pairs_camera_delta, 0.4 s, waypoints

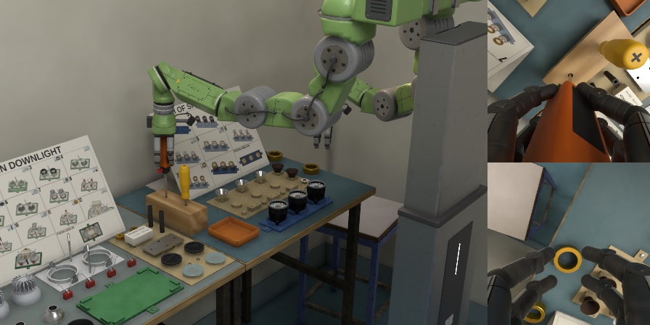R 271 -68 2401, 0 92 39, -21 38 -90, 28, tips 18 -22 147, 18 22 146, -18 22 146, -18 -22 146. L -233 -8 2063, -3 91 41, 6 41 -91, 17, tips 21 15 144, 18 -19 145, -18 -16 145, -18 17 145. Base. Camera 995, 0 -92 -39

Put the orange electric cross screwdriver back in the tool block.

R: position x=+0 y=+0 z=+0 rotation rx=+0.0 ry=+0.0 rz=+0.1 grip=+1 thumb thumb_x=+0 thumb_y=+0 thumb_z=+0 index index_x=+0 index_y=+0 index_z=+0 middle middle_x=+0 middle_y=+0 middle_z=+0 ring ring_x=+0 ring_y=+0 ring_z=+0 | L: position x=+1 y=+18 z=+7 grip=-15 thumb thumb_x=-3 thumb_y=-33 thumb_z=-20 index index_x=+2 index_y=+47 index_z=-33 middle middle_x=+0 middle_y=+44 middle_z=-32 ring ring_x=+0 ring_y=-46 ring_z=-33
